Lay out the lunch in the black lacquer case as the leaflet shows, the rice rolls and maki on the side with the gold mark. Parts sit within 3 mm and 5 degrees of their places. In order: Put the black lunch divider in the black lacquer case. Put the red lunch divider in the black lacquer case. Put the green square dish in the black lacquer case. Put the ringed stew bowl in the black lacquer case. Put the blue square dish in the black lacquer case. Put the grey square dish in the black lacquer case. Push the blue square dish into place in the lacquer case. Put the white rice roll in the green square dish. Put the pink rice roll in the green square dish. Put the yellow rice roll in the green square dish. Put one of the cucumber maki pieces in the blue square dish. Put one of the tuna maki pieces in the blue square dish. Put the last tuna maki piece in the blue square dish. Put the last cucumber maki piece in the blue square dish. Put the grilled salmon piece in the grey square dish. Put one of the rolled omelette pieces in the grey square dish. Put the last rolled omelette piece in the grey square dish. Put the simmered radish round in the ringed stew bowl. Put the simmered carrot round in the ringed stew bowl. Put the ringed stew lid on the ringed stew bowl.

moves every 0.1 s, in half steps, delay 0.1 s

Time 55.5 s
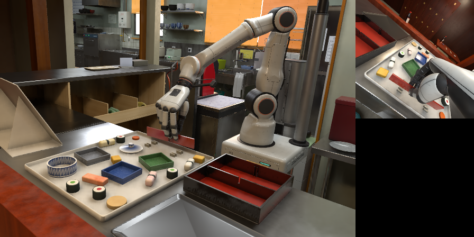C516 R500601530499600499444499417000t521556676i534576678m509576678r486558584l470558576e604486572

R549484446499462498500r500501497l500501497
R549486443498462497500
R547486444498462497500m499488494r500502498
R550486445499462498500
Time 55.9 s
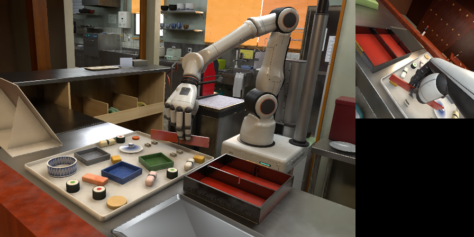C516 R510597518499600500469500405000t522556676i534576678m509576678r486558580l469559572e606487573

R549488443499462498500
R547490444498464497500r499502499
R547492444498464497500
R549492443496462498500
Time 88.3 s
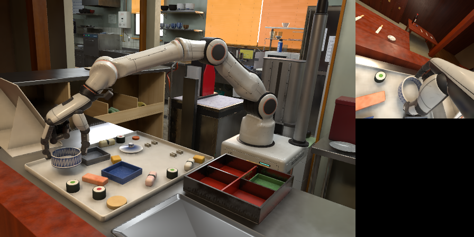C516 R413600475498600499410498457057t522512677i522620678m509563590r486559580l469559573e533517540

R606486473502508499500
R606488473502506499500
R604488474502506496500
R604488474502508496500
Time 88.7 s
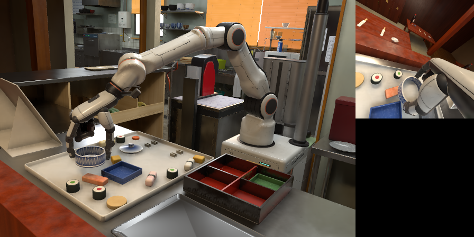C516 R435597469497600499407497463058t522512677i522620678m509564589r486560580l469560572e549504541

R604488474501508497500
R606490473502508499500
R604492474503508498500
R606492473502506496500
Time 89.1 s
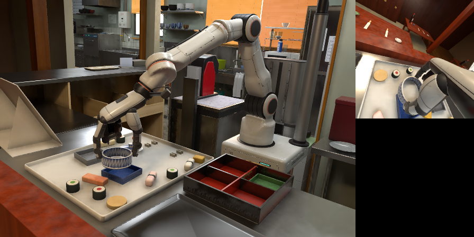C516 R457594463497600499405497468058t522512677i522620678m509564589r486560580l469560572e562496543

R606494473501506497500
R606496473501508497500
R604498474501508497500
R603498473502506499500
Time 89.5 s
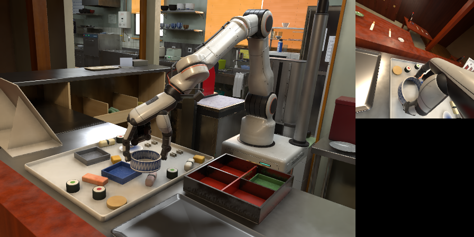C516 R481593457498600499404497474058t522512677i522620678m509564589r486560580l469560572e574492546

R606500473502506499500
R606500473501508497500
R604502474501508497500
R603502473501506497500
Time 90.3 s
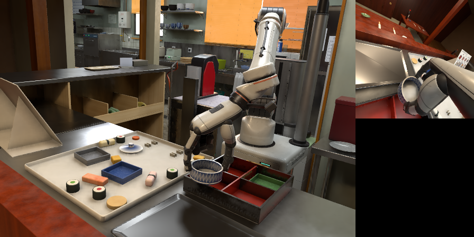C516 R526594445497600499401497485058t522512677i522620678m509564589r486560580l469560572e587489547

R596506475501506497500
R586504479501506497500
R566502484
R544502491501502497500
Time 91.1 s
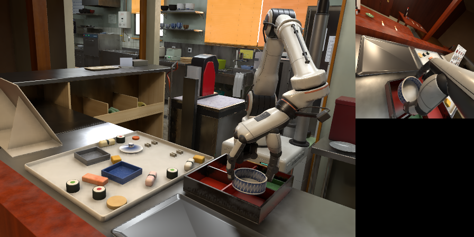C516 R553596438498600499400498491058t522512677i522620678m509564589r486560580l469560572e592491541

hold
hold
hold
hold
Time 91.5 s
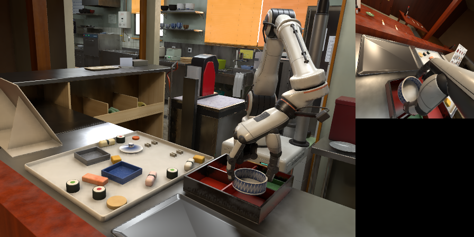C516 R553596438499600499400499491058t522512677i522620678m509564589r486560580l469560572e592491541

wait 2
R504520502
R507542503500498500500
R506552501
R501544502
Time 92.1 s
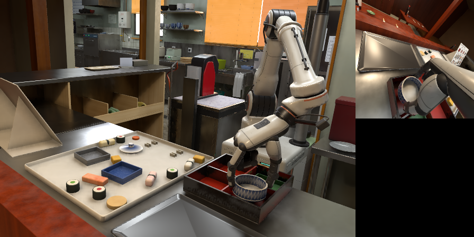C516 R554603438499600500400499490058t522512677i522620678m509564589r486560580l469560572e592492539

R499532503
R500522504
R499508503
hold
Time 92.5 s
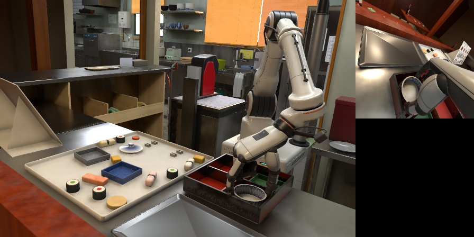C516 R554610438499600500400499490058t522512677i522620678m509564589r486560580l469560572e592493535

hold
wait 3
R499498503
R498498504
hold
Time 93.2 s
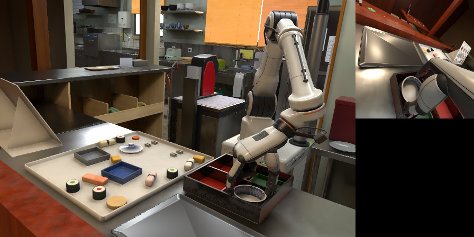C516 R554610438499600500400499490058t522512677i522620678m509564589r486560580l469560572e592493535

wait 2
R499498503t500507500i500494500
Rt500501500i500499500
Rt500499500i500501500
Rt500498500i500501500
Rt500498500i500502500
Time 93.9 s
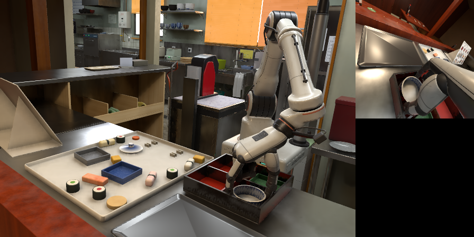C516 R554610438499600500400499490060t522511677i521621678m509564589r486560580l469560572e592493535

Rt500497500i500502500
Rt500495500i500506500m500498506r500499502l501497503
Ri500505500m500497510r500497509l500498504
Rm500497511l501497508
Rm500500509r500499504l501499505
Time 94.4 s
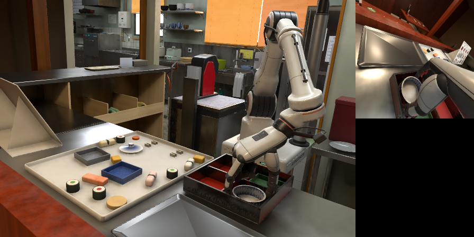C516 R554610438499600500400499490067t522506677i521628678m509561597r486558586l469557576e592493535

Rm500501506r500500503
Rr500500503l501500502
Rm500500502l500500502
Rm500500501r500500503l500500502
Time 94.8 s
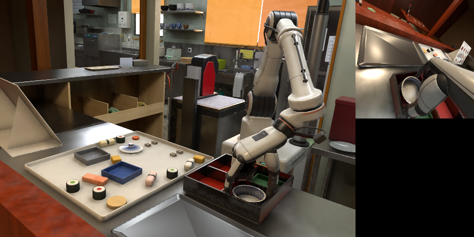C516 R554610438499600500400499490068t522505677i521628678m509562604r486557590l470556581e592493535

Rr500500503l500500503
R499484503
R499460506
R483444511t500503500i500496500
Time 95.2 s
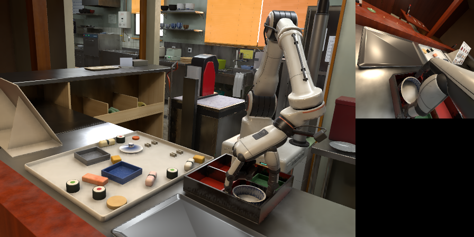C516 R554608438499600500400499490068t522505677i521628678m509562605r486557594l469556584e592493536

R456444521t500509500i500490500
R428458531500498500500t500510500i500489500
R410476540500496500500t500510500i500489500
R402488543t500509500i500489500
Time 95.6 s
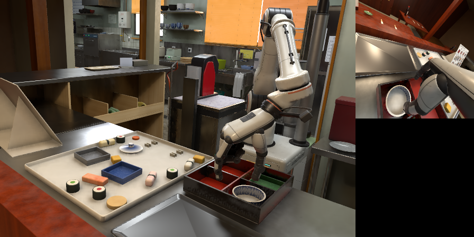C516 R542598442499600499401499489054t522514677i521617678m509562605r486557594l469556584e590490543

R400492544500498500500t500509500i500495500
R398492545t500501500i500499500
R398494545499498503500t500502499i500495499m500500499r500500499l501500499
R398498545499496503500i500497500m500500501r500499500l501500500
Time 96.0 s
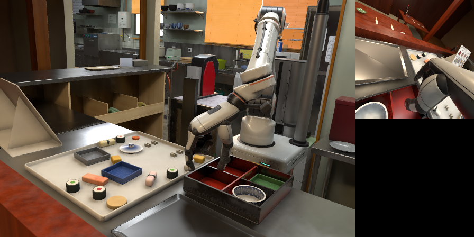C516 R520596451500600499401500487043t522521677i521610678m509562605r486557594l469556584e586489549

R400502544t499501500i500499500r500499500
R400504544499498503500t500506500i501495500m500500499r500500499l500500499
R400506544499498503500t500502500i500499500m500501500r500501500l500499500
R400510544499498503500t500504500i500497500m500500499
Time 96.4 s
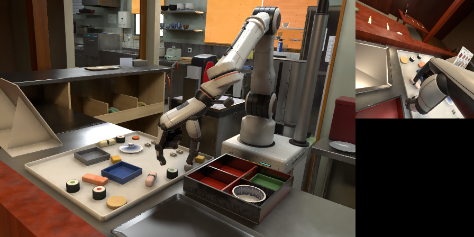C516 R498597461500600499401500484036t521525677i522605678m509562605r486557593l470556584e581489550

R402512543499498503500t500499500i500503500m500500501r500500501l500500501
R402516543499498503500i500502500
R399516542500498504500t500499500
R405516541499498503500
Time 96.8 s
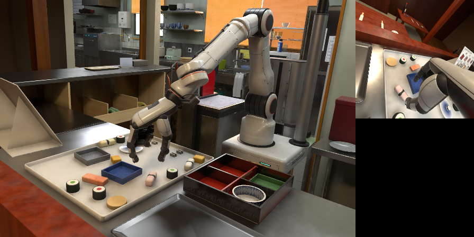C516 R476600470500600500402500482037t522525677i522607678m509562606r486557594l470556585e574491549

R413514538499498503500
R428512531499498503500
R447508524
R469504515
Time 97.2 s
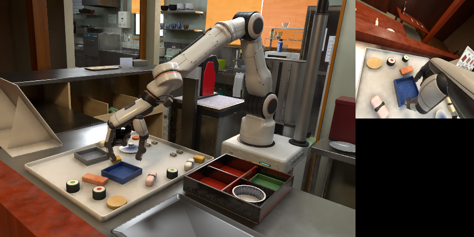C516 R458603477500600500402500480038t521525677i522607678m509562606r486557594l470556585e564494547

R487500506
hold
hold
hold
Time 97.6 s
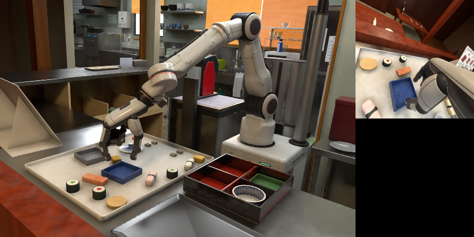C516 R455604478499600500402499481038t521525677i522607678m509562606r486557594l470556585e562495546

hold
hold
R504500500
hold
hold
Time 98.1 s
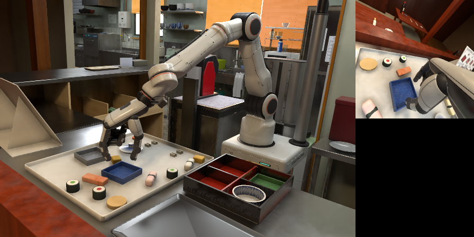C516 R455604478499600500402499481038t521525677i522607678m509562606r486557594l470556585e562495546

hold
hold
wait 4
R505510490500498500500
R506522480
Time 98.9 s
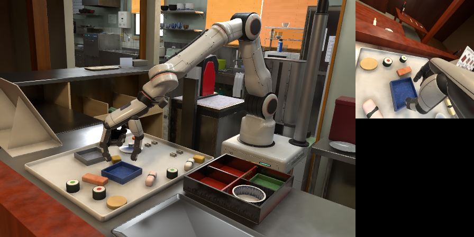C516 R455604478499600500402499481038t521525677i522607678m509562606r486557594l470556585e562495546

R505530482
R503528493t500498500i500503500
R503528501t500495500i500505500
R501524502t500498500i500502500
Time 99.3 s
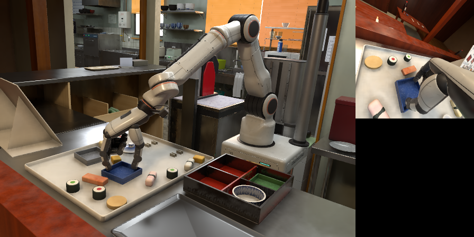C516 R456611474499600500402499480039t521525677i522609678m509562606r486557594l470556585e560497543

R503514501t500494500i500506500
R504504502t500490500i500511500
R504498502t500482500i499519500
R504498502t500479500i499522499
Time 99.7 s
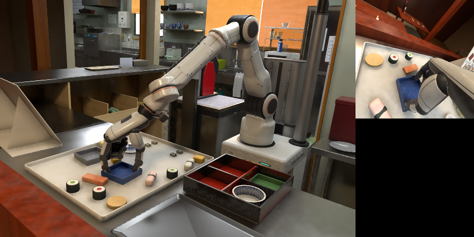C516 R456614474499600500402499480044t522522676i522612678m509562606r486557594l470556585e559498542

R504498502t500475499i499524498
R504498502t500472499i499527498
R504498502t499469498i499530497
R504500502t499466497i499533496
R504500502t499462496i499535495
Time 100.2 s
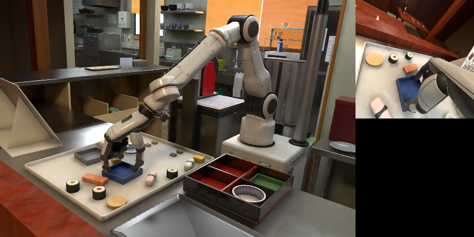C516 R457613474499600499402499480044t522522677i522613679m509562606r486557594l470556585e559498543

R507500503t499459496i499538495
Rt500457494i499541494
Rt500454493i499544493
R501502502t499452492i499547492
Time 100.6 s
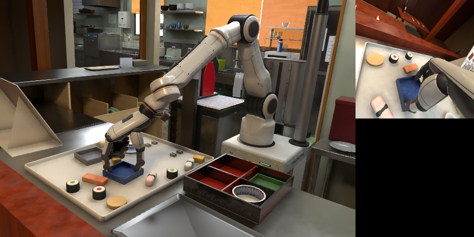C516 R458613474499600499402499480044t522522678i522612679m509562606r486557594l470556585e559497543

Rt502453492i499549490
Rt503456493i500552490
R501496502t504459493
R501474502t505461494i499552489
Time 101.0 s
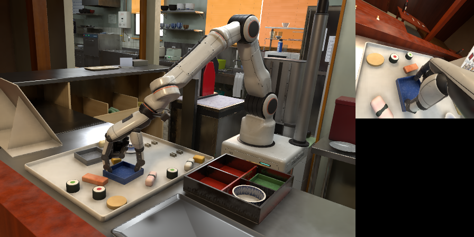C516 R458613474500600499402500480044t522522678i522613679m509562606r486557594l470556585e559497543

R508448502t505463495
R535434504t500466496
R565440506500502500500t502466496i498546489
R591458506500504500500t500464497
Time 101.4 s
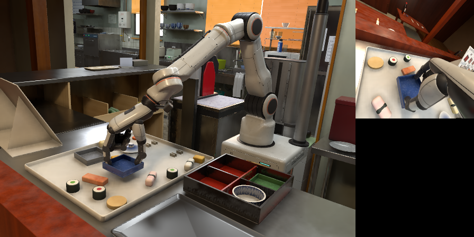C516 R461605475499600499402499480041t526528676i522620679m509562606r486557594l470556585e564494546

R604476508502504499500i498542489
R610484509502504499500
R610484509t499462498
R612486510501502497500
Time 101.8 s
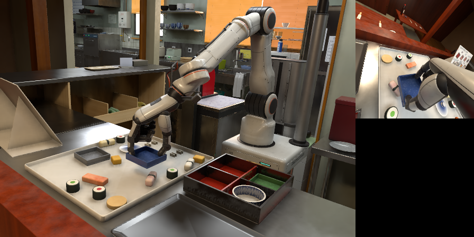C516 R482598476498600499401498483041t526531674i522623679m509562606r486557594l470556585e579488555

R612492510501504497500
R611496508502504496500
R611498508501504494500
R611502508
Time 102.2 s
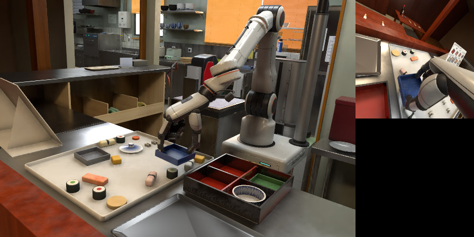C516 R506596478497600499401497486040t525531673i521624679m509562606r486557594l470556585e591486566

R612506510501502497500
R612510510501504497500
R607512508
R601512507501502494500
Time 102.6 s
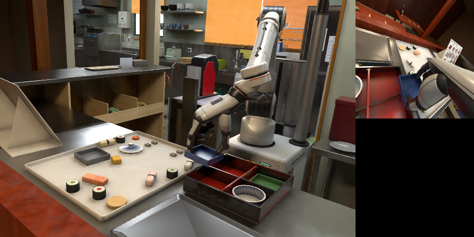C516 R530597480497600498401496489040t525531673i521624679m509562606r486557594l470556585e596486576

R589510506501504494500
R567508505i499539490
R545506504
R521504503
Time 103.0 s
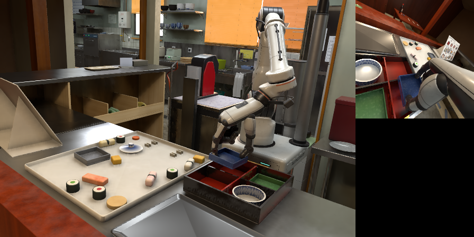C516 R551599481497600498400497491040t525531673i521624679m509562606r486557594l470556585e595486581

R506500501
hold
hold
hold
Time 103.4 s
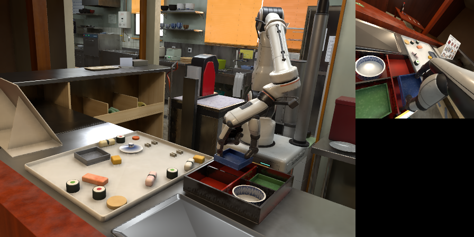C516 R553600481499600499400498491040t525531673i521624679m509562606r486557594l470556585e595486581

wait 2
Ri499538490
hold
R500502500
R500518500
R497534499502498499500
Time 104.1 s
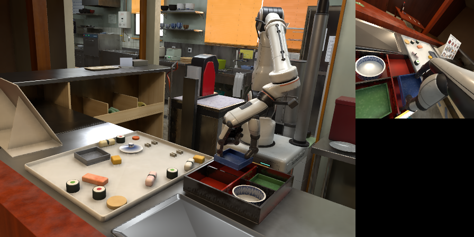C516 R553600481499600499400499491040t525531673i521624679m509562606r486557594l470556585e595486580

R497540499
R497540499
R498532501
R497522502
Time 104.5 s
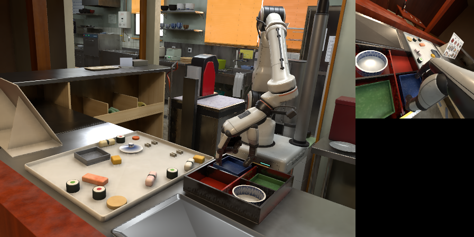C516 R552608481500600500401500490040t525531673i521624679m509562606r486557594l470556585e594486574

R496516500
R496514500
R497508502
R498504504i499538490
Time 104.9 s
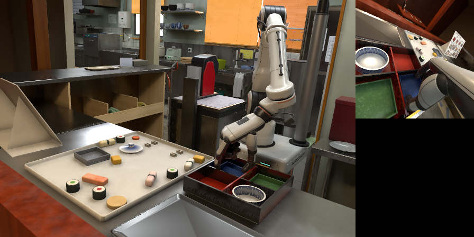C516 R552613481500600500401500490040t525531673i521624679m509562606r486557594l470556585e594486571

hold
hold
R497504502t496478503i499507499
Rt496481503i499494499
R495504503i500497500
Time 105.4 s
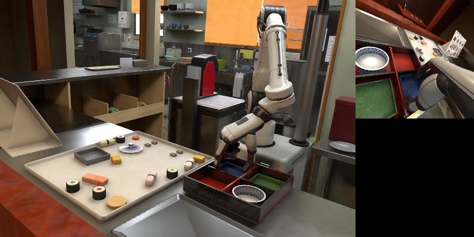C516 R552613481501600499401501490041t525530674i521623678m509562606r486557594l470556585e594486571

R497504502t497488501i500497500
R497502502t498493500i500499500
R497502502t499501500i500497500m500500498r500500498l501500499
R497502502t500504500i501495500m500499495r500500496l501500496
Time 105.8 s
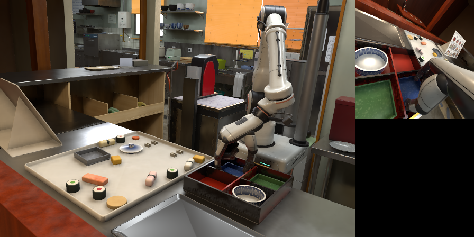C516 R551613480500600500401500490044t522521676i521612678m509562606r486557594l470556585e594486571

R497502502t499503500i500498500r500500496
R497498502t499497500i500503500m500500502r500500502l500500502
R498496501t499502500i499499500
R498494501t500504500i500496500m500501503r500500502l500500502
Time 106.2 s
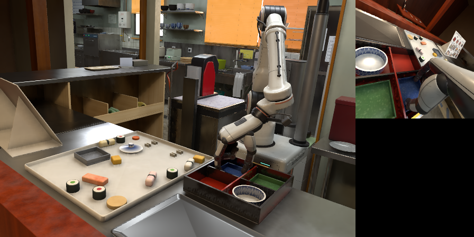C516 R550613481500600500401500490041t522523676i521609678m509561602r486557591l470556582e594486570

Rt501509499i501491499m500500497r500501497l500500498
R501494502t501513498i502487498m500500495r500500496l501500496
R501494502t500499500i500502500m500500502r500500501l500500501
Rm500500503
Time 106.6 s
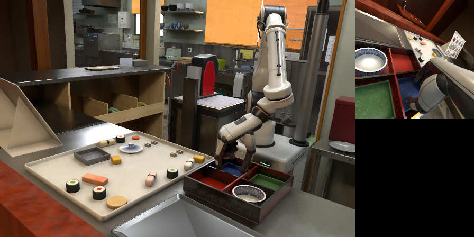C516 R550612481500600500401500490028t522531675i522601677m509562602r486557591l470556582e594486571

R498498501
Rm500500501
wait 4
R497500502
hold
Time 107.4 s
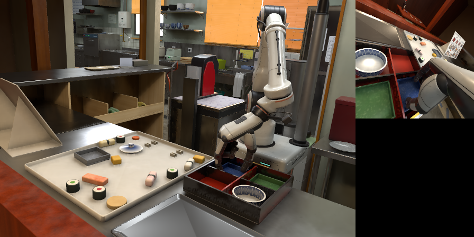C516 R550612481500600500401500490037t522526676i522607678m509561605r486557593l469556585e594486571

hold
hold
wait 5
R499474503
R495448503
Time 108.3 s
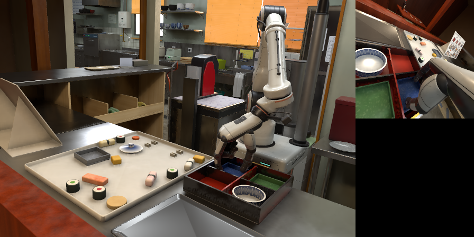C516 R550612481500600500401500490037t522526676i522607678m509561605r486557593l469556585e594486571

R474434507
R449438513
R422460519500502500500
R401482522500504500500
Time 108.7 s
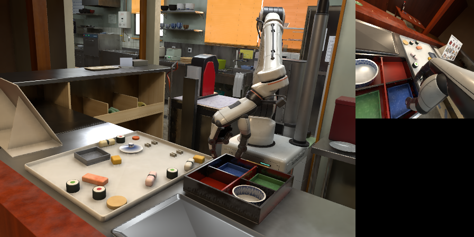C516 R542598482500600499401500490037t522526676i522607678m509561605r486557593l469556585e596486580

R392494523
R393494525
R393494525500504504500
R393494525
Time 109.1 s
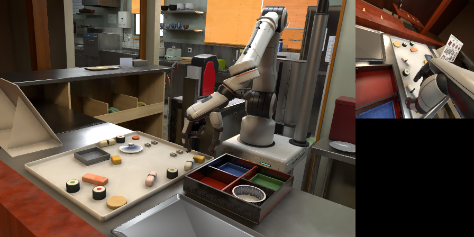C516 R519597487501600500400501491037t522526676i522607678m509561605r486557593l469556585e597486577

R395496524500504504500
R393498525
R393500525499504503500
R393502525
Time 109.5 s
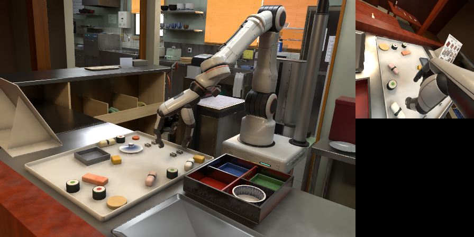C516 R495596492501600500400501493037t522526676i522607678m509561605r486557593l469556585e592486568

R395504524500502504500
R395506524500504504500
R393508525
R395510524
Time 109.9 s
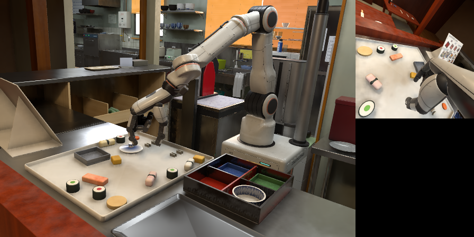C516 R471597497501600500400501496037t522526676i522607678m509561605r486557593l469556585e580487560

R395512524499504506500
R395514524
R395514524
R397514525499502503500
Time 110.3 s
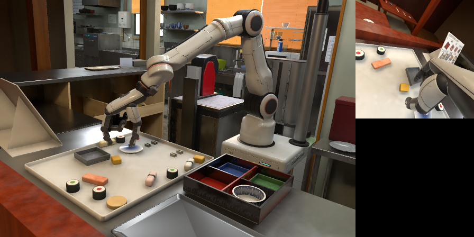C516 R448600502500600500400500497037t522526676i522607678m509561605r486557593l469556585e565492554

R403514523499504503500
R413512519
R433508514
R454506510500502504500
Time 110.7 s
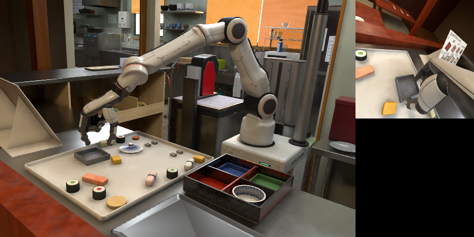C516 R427603507501600500400501499037t522526676i522607678m509561605r486557593l469556585e550500551

R478502507
hold
hold
hold
